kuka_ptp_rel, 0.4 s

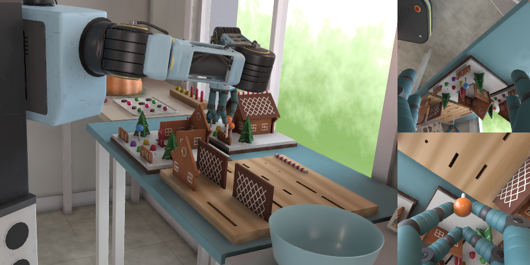R joints 80 41 -77 88 -99 96 41, 530 -203 981, 0 -1 -100, -100 -6 0, 16, tips 19 -17 130, 19 15 131, -19 4 131, -19 -7 131. L joints 112 79 -109 99 -63 78 31, 468 328 1044, 10 -43 -90, 98 22 0, 112, tips 19 66 131, 19 -66 131, -19 -66 131, -19 66 131. Torso joints 720. Base. Camera -704 -878 1352, 82 50 -29, 53 -84 6

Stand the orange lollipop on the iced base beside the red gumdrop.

R: PTP_REL {A1 0.08, A2 -11.06, A3 -0.39, A4 1.68, A5 -1.10, A6 1.91, A7 28.36}
R: GRIP(1.8)
